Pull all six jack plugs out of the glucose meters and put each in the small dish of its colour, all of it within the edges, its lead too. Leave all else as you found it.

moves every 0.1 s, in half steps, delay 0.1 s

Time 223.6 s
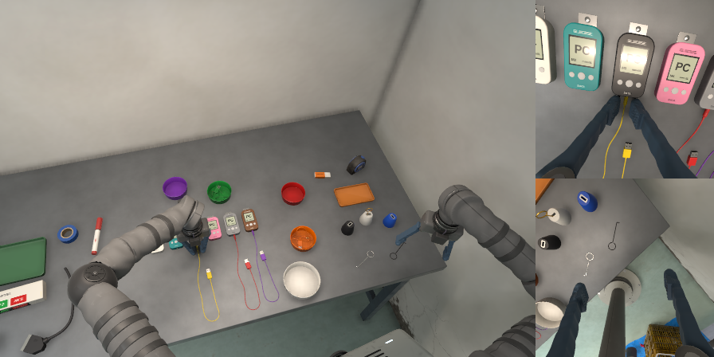C555 R627762370500600500595500468124e683718312 L455807385500600500596500527016e416707319

hold
hold
hold
hold
hold
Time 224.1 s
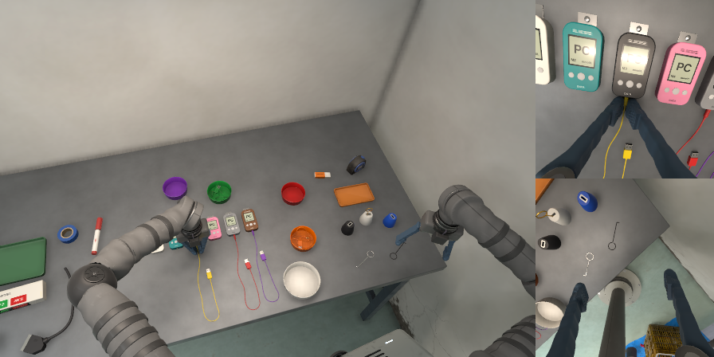C555 R627762370500600500595500468124e683718312 L454807385500600500596500527004e416707319

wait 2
L502500494
L503500488
L507498479
L509496469
L514484458
L516464457
L521424457e481450474
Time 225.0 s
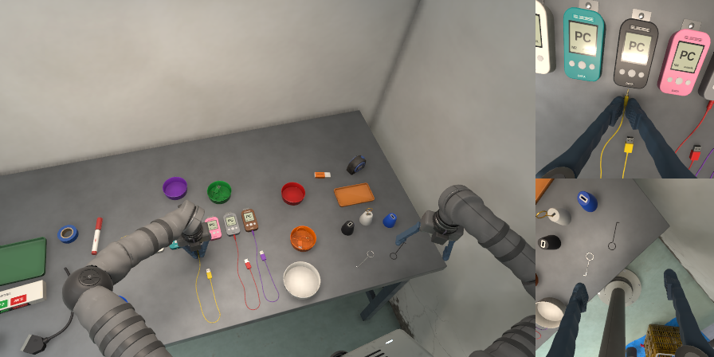C555 R627762370500600500595500468124e683718312 L456806381500600500596500527004e414707317

L526384459
L528358464
L527346468
L522344475
L517340481497498501500
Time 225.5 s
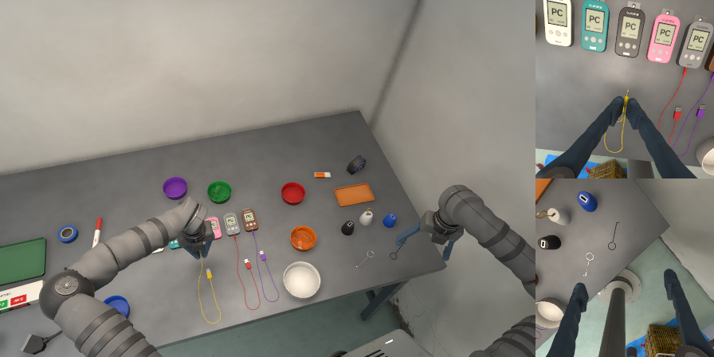C555 R627762370500600500595500468124e683718312 L461784372500600501596499527004e409694310

L514338488
L510338491
L509338493e519420482
L509342493e523420482
L508358492
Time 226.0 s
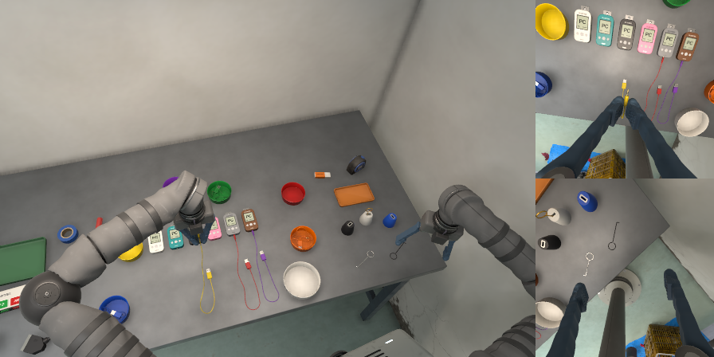C555 R627762370500600500595500468124e683718312 L464746369500600501596500528004e411675304

L507386494
L504428495
hold
hold
hold
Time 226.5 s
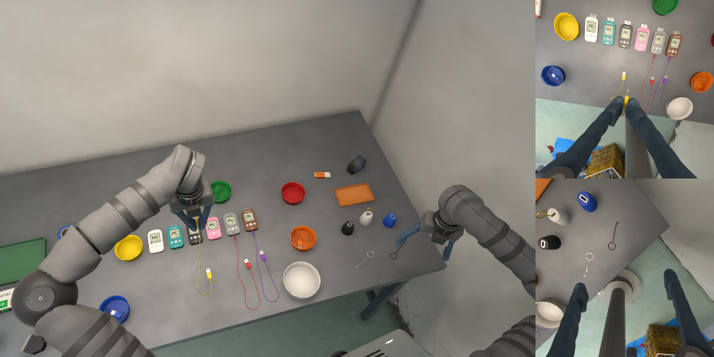C555 R627762370500600500595500468124e683718312 L465728368500600500596500528004e414668302

L500500500
hold
hold
hold
hold
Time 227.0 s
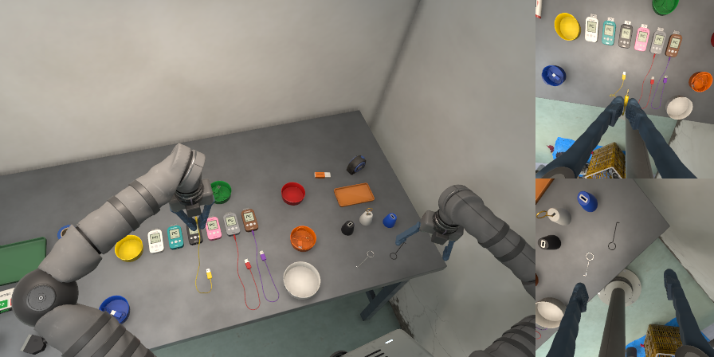C555 R627762370500600500595500468124e683718312 L465728368500600500596500528004e414668302

hold
hold
hold
hold
hold
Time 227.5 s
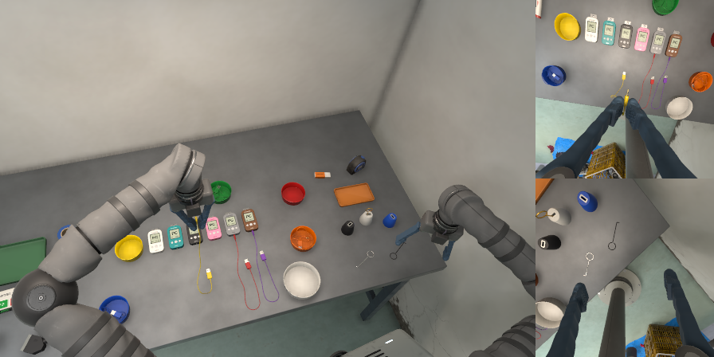C555 R627762370500600500595500468124e683718312 L465728368500600500596500528004e414668302

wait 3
L498472506
L495446511
L495422517
L495418517
L496418515
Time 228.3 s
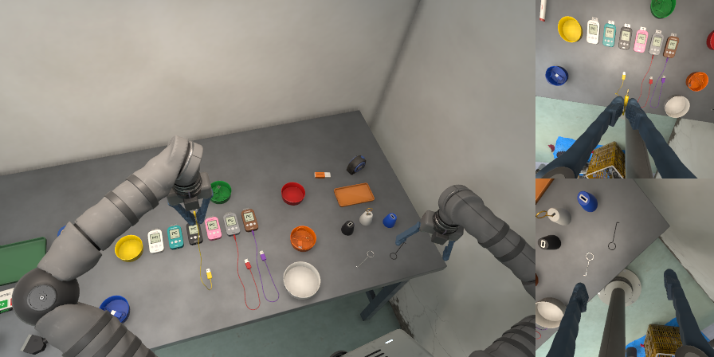C555 R627762370500600500595500468124e683718312 L464721370500600500596500528004e416665302

L495420511
L497428507
L498436504
L497436503
L492432503
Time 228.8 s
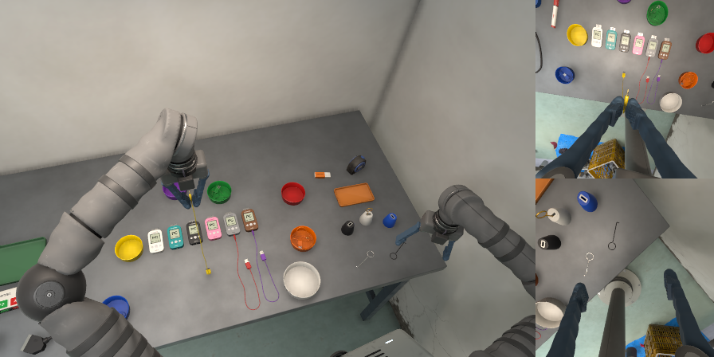C555 R627762370500600500595500468124e683718312 L463704372500600500596500528004e422657302

L482430506502498501500
L473436508502496501500
L460446511504494502500
L450458516506494502500
L438468519507492503500
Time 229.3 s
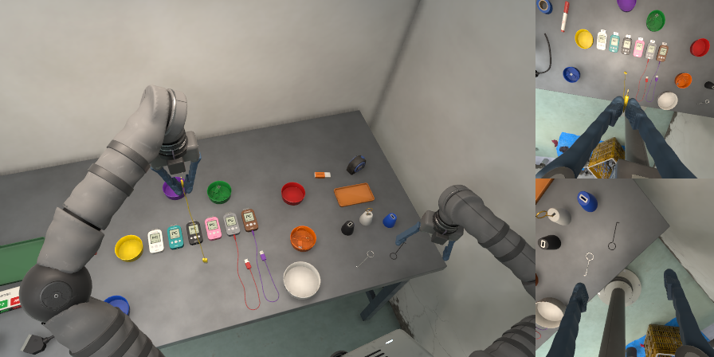C555 R627762370500600500595500468124e683718312 L458690374500600501595500530004e427649299

L427476523507490503500
L415482527510488502500
L405486529510488502500
L395492531512486503500
L387494534512486503500
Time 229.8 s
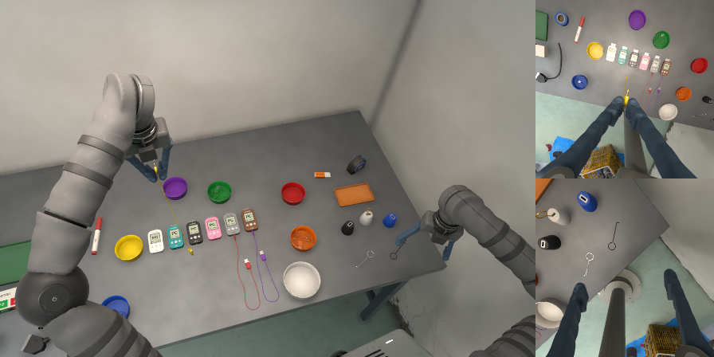C555 R627762370500600500595500468124e683718312 L441685379499600508593498537004e425650298

L383496535514486504500
L383496535514486502500
L390498533513486501500
L397498532512486503500
L409500529510488502500e495522522
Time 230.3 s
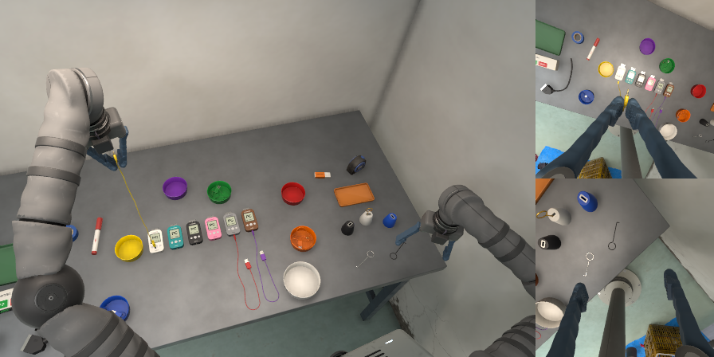C555 R627762370500600500595500468124e683718312 L417684386497599516588495546004e423654300

L420500524510490502500
L432500521508490501500
L442502519508492501500
L455506513506494502500
L465514511504496502500
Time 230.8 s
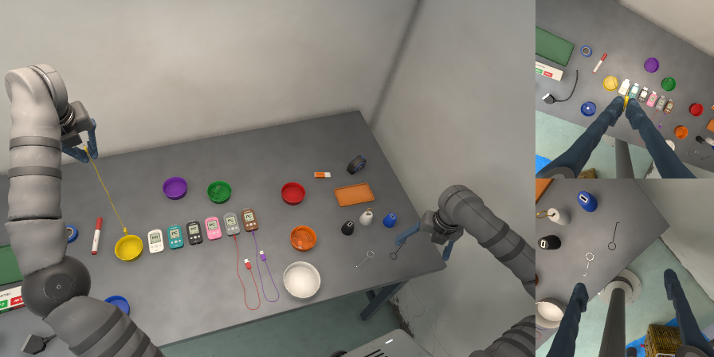C555 R627762370500600500595500468124e683718312 L402684391495598522585492552004e423657303

L475522507
L487526505502498501500
L495520502
hold
hold
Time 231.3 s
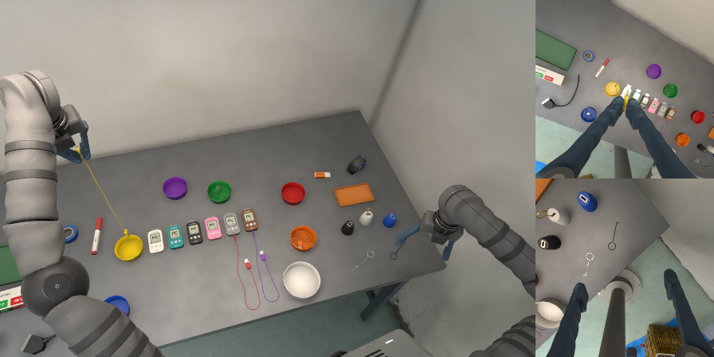C555 R627762370500600500595500468124e683718312 L397688392494597523584492554004e421660304

hold
hold
hold
hold
hold
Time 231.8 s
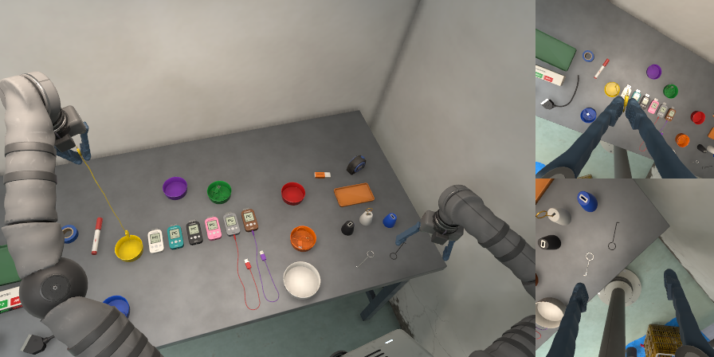C555 R627762370500600500595500468124e683718312 L397688392494597523584492554004e420660303

hold
hold
hold
hold
hold
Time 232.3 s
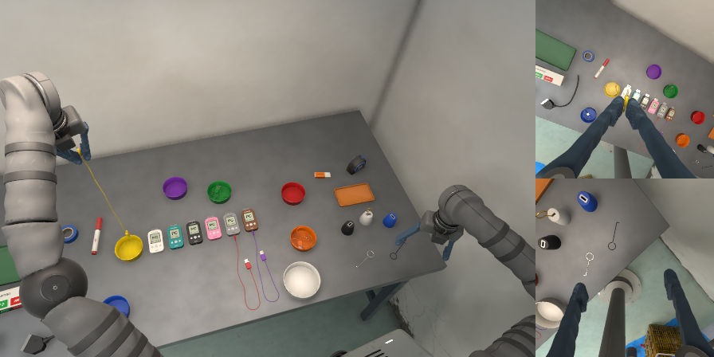C555 R627762370500600500595500468124e683718312 L397688392494597523584492554004e421660303

hold
hold
hold
hold
hold
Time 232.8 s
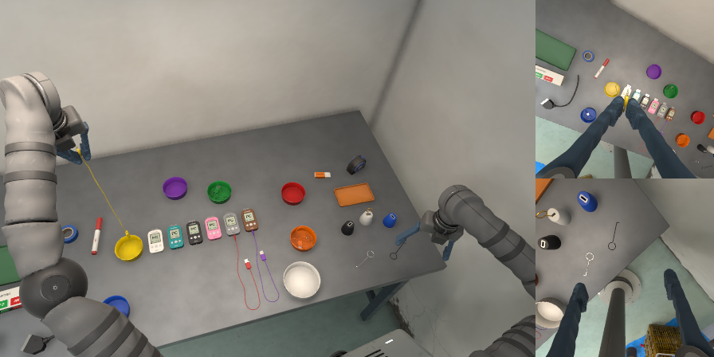C555 R627762370500600500595500468124e683718312 L397688392494597523584492554004e421660303

L499532497
L500562496499500497500
L500582489497500492500
L504578480495502487500
L513552449493502482500
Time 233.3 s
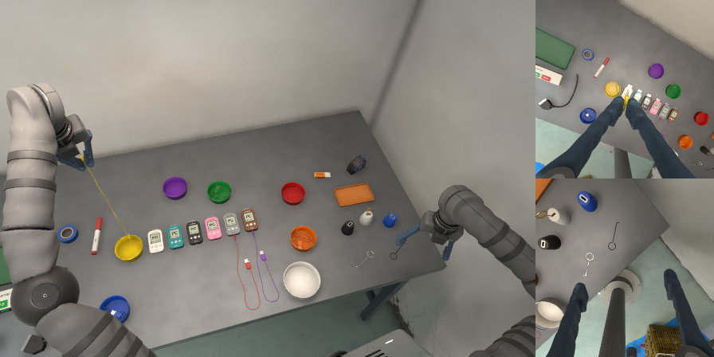C555 R627762370500600500595500468124e683718312 L397698391496597522584491554004e414665299

L520530413491502481500
L527518370491502481500
L532522344489502480500
L532536340489502480500
L529546351488502477500e442580392
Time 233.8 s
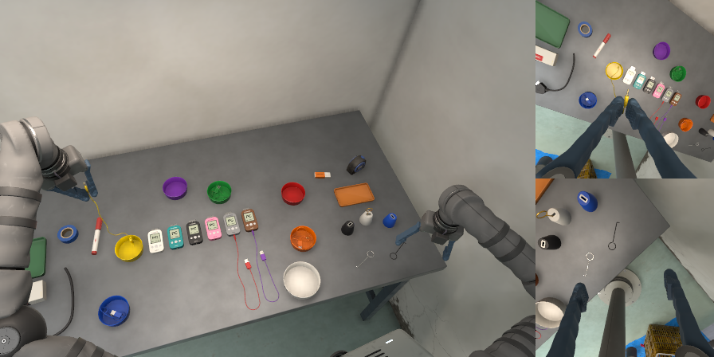C555 R627762370500600500595500468124e683718312 L401705372507598518583484553004e403671283

L519548390487504479500e459572428
L510544430487504479500
L503528467
hold
hold
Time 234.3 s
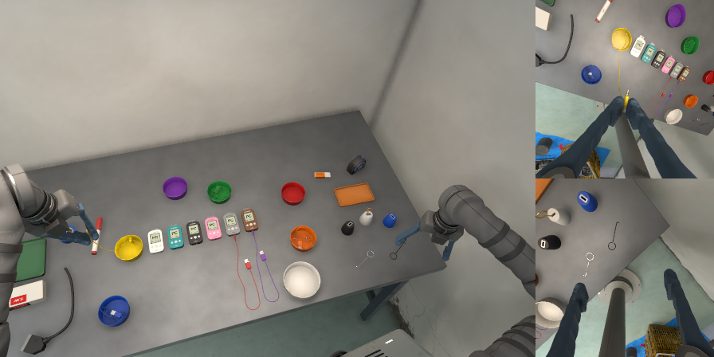C555 R627762370500600500595500468124e683718311 L405714350522597510581476553004e394684267

L500500500498500499500
hold
L500500500
hold
hold
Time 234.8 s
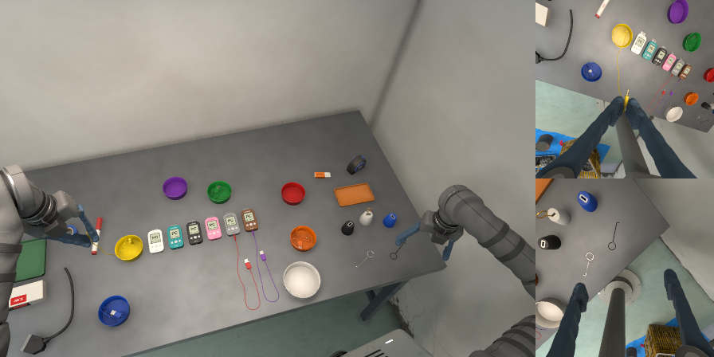C555 R627762370500600500595500468124e683718312 L405714350522597509581476553004e394684268

hold
hold
hold
hold
hold
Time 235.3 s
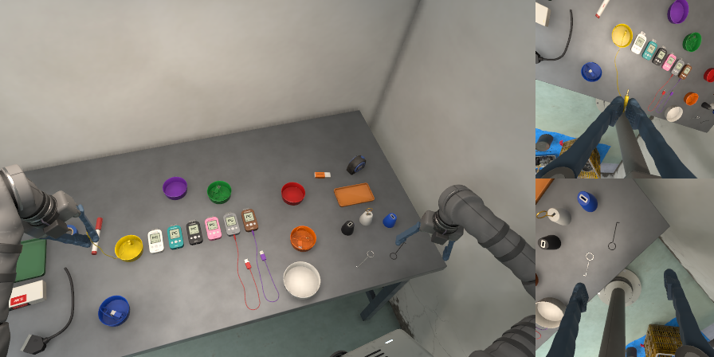C555 R627762370500600500595500468124e683718312 L405714350522597509581476553004e394684268

hold
hold
hold
hold
hold
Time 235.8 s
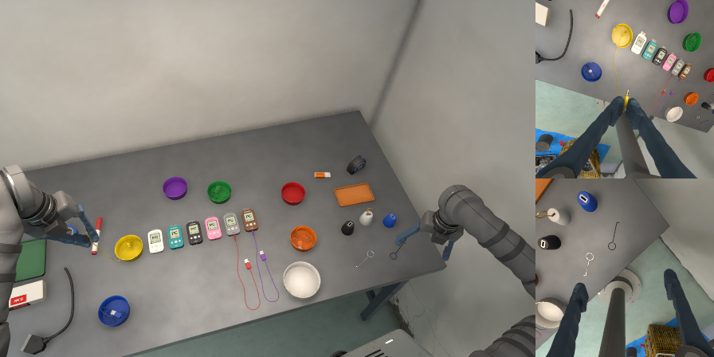C555 R627762370500600500595500468124e683718312 L405714350522597509581476553004e394684268

hold
hold
hold
hold
hold
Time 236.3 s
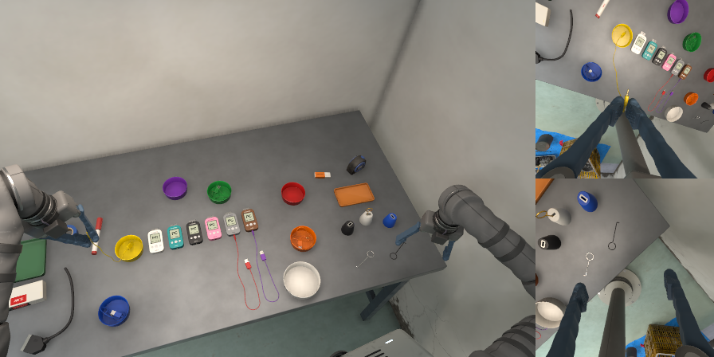C555 R627762370500600500595500468124e683718312 L405714350522597509581476553004e394684268

L452500506506498511500
L403498513511498520500
L367498530514496528500
L363498550515496530500
L376498575516496535500
